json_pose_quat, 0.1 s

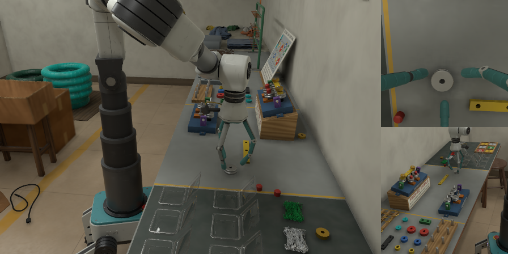R 361 -356 37, 0 1 -100, 71 71 0, 59, tips 0 -36 199, 31 18 199, -31 18 200. Base. Camera 102 -1158 544, 15 89 -42, 99 -17 0
{"arm": {"position": [0.361, -0.356, 0.037], "rotation": [0.001, -0.383, -0.924, -0.003], "gripper": 0.059, "thumb": [0.000, -0.036, 0.199], "index": [0.031, 0.018, 0.199], "middle": [-0.031, 0.018, 0.200]}, "base": [0.000, 0.000, 0.000]}

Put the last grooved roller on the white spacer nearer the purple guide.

{"arm": {"position": [0.362, -0.360, 0.030], "rotation": [-0.001, -0.383, -0.924, -0.001], "gripper": 0.060, "index": [0.031, 0.019, 0.199], "middle": [-0.031, 0.019, 0.200]}}
